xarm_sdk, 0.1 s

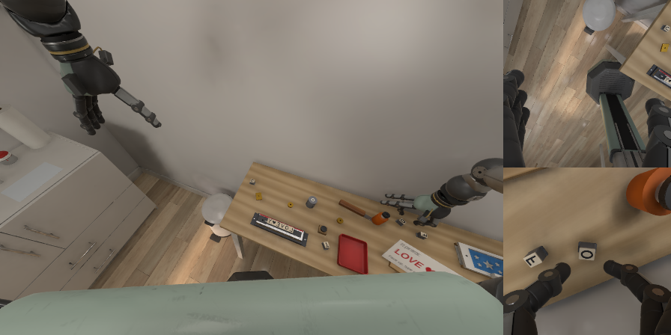R 356 -657 66, 0 -4 -100, 78 62 -3, 36, tips 0 -28 145, 23 102 129, 0 26 147, -23 102 129. L 488 299 464, 0 0 -100, 0 -100 0, 126, tips 0 76 145, 23 -74 147, 0 -74 147, -23 -74 147. Base. Camera 129 -5 728, 61 -3 -79, -4 -100 0
right.set_servo_cartesian([355.7, -657.2, 65.9, -178.5, 2.0, 128.6])
right.set_gripper_position(241)
right.move_thumb(0.0, -27.6, 145.2)
right.move_index(23.0, 102.2, 129.5)
right.move_middle(0.0, 25.9, 146.6)
right.move_ring(-23.0, 102.4, 129.4)
left.set_servo_cartesian([488.5, 298.7, 464.2, -180.0, 0.1, 0.0])
left.set_gripper_position(850)
left.move_thumb(0.0, 75.7, 144.9)
left.move_index(23.0, -74.1, 146.5)
left.move_middle(0.0, -74.1, 146.5)
left.move_ring(-23.0, -74.1, 146.5)
base.move(0.0, 0.0, 0.0)

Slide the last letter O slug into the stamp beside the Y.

right.set_servo_cartesian([355.6, -658.1, 53.6, -178.5, 2.0, 128.7])
right.set_gripper_position(235)
right.move_thumb(0.0, -26.6, 145.2)
right.move_index(23.0, 101.7, 130.0)
right.move_middle(0.0, 25.7, 146.5)
right.move_ring(-23.0, 102.5, 129.7)
left.set_servo_cartesian([488.7, 298.5, 464.2, -180.0, 0.1, 0.0])
base.move(0.1, 0.1, 0.0)
